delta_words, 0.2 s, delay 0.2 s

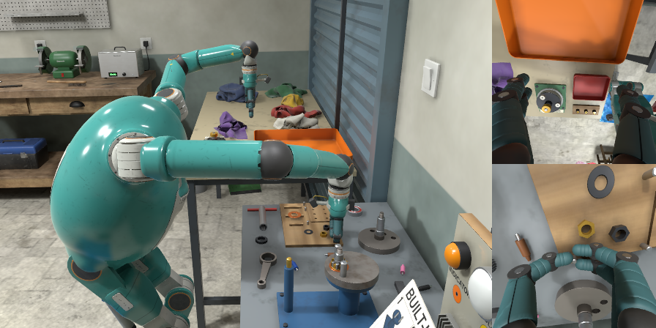R 252 712 1118, 0 100 0, 17 0 98, 1, tips 0 -10 130, 12 6 131, -12 9 131. L 8 473 1719, 1 100 0, 1 0 -100, 126, tips 0 75 145, 12 -74 147, -12 -74 147. Base. Camera 726, -1 38 92, 100 2 0

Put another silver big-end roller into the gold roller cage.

R left 1 up 4 near 1 close 1t500501499i500500500m500499500 B500500500
